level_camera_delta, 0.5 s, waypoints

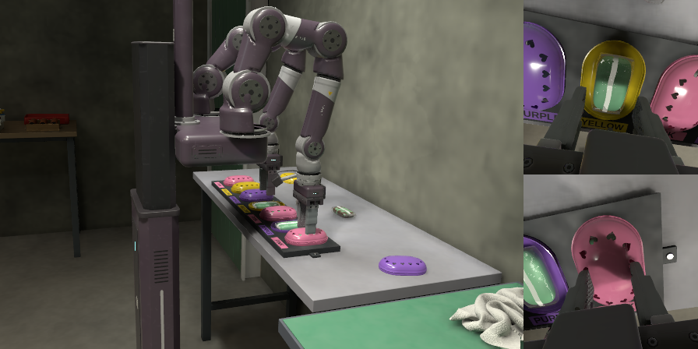R 135 464 1337, 0 100 1, 33 1 -95, 44. L 30 442 1639, 0 100 0, 33 0 -94, 55. Base. Camera 520, 1 23 97, 100 -3 0

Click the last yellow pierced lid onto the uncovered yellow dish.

R502489500499500500501 L510504526500483500535 B500500500
